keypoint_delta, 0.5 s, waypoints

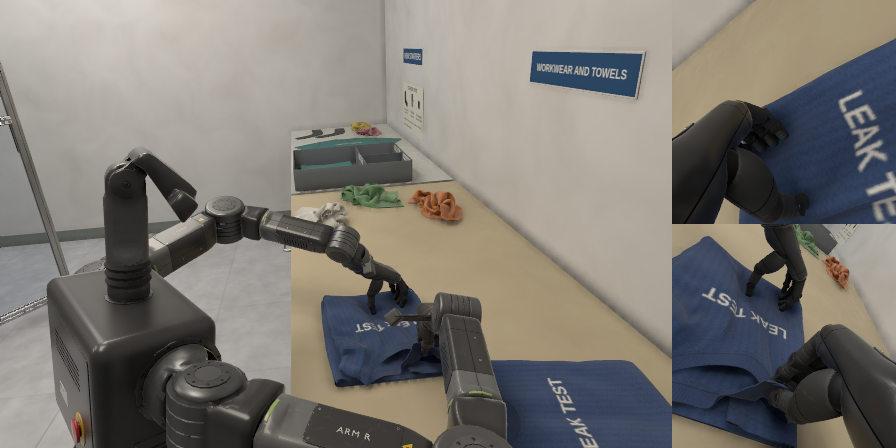R 149 602 783, -6 98 21, 2 -21 98, 0, tips 15 37 125, 21 52 126, 3 51 126, -13 47 122, -28 49 110. L 93 636 990, 1 100 0, -93 1 -37, 63, tips 15 -8 124, 21 -86 125, 4 -86 125, -13 -86 122, -28 -88 109. Base. Camera 1458, -2 37 93, 100 6 0

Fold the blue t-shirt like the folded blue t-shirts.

R505503481499497515499497506t505537481i498477489m502488493r500501500l500500500 L500503501494499497503501500t500500501i501500500m500499500r501500500l500500500 B500500500
